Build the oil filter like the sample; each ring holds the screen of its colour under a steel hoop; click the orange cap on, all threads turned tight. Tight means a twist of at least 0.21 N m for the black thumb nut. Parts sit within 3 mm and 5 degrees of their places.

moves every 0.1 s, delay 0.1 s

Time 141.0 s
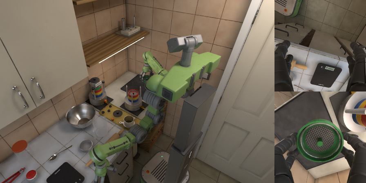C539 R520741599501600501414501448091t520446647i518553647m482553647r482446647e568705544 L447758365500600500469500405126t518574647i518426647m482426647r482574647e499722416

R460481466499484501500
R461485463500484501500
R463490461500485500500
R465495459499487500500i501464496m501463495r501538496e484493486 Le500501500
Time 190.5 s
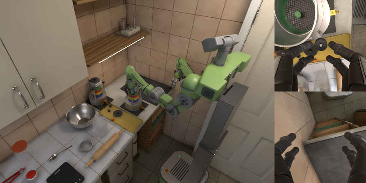C539 R601756597500600500424501435106t519439646i518561646m482561647r482439647e637718533 L482745542500600500567500426034t518525647i518475647m482477646r482524646e534703489

L501498499
L501497499i500499500
L501494499
L501489498
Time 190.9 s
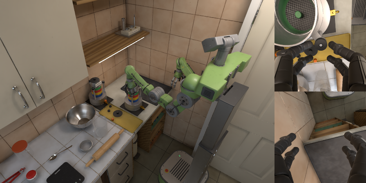C539 R601756597500600500424501435106t519439646i518561646m482561647r482439647e637718533 L482744543500600500567500425034t518525647i518475647m482475647r482524646e534702489

L500481498500501501500
L499477498t500501500i500499500m500498500r500502500
L494480499501504501500
L487490499501508501500m500499500
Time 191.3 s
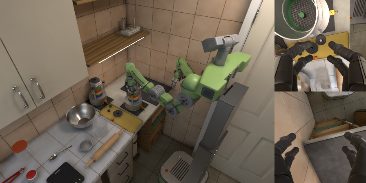C539 R601756597500600500424501435106t519439646i518561646m482561647r482439647e637718533 L481736542499600501565501424035t518526647i518474647m482474647r482526646e534697490

L478504500501515502500
L469514500501521503500
L465521500502525504500
L465524499502526505500
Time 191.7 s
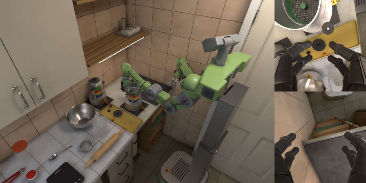C539 R601756597500600500424501435106t519439646i518561646m482561647r482439647e637718533 L469741543497600502541504409036t518526647i518474647m482474647r482526646e527697491

L472521499502520505500
L481515499502514504500
L489508499501508503500
L495504499
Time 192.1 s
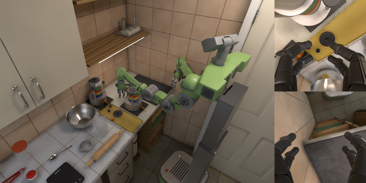C539 R600756597500600500424501435106t519439646i518561646m482561647r482439647e637718533 L460748543493600505520507402036t518526647i518474647m482474647r482526646e523699491

L499501499500501501500
hold
hold
hold
L501499499
